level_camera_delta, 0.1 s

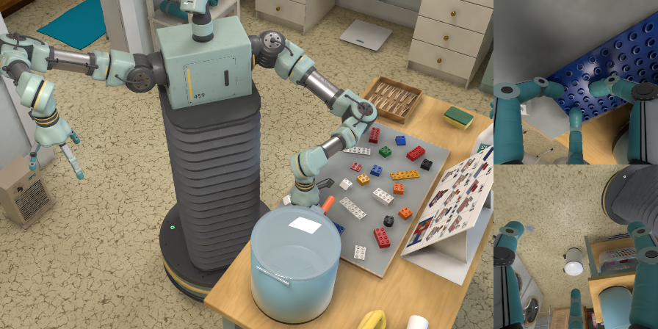R -526 1088 1048, 0 100 0, 96 0 28, 142, tips 0 -82 147, 71 41 147, -71 41 147. L 170 1405 1088, 6 100 -5, 80 -7 -59, 36, tips 0 28 133, 22 -13 131, -22 -13 131. Base. Camera 1426, -1 73 69, 100 1 0

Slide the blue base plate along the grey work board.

R500500500 L503502504500504500504t500500500i503498502m497499502 B500500500
